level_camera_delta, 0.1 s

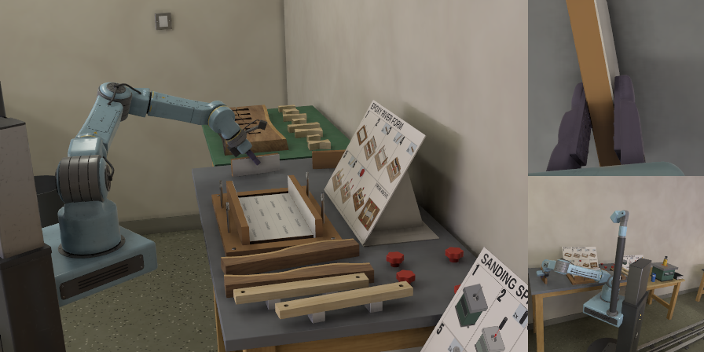R -56 647 2166, 56 81 16, 29 -1 -96, 17. Base. Camera 693, -1 31 95, 100 5 0

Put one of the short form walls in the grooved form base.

R500492500500500500483 B500500500
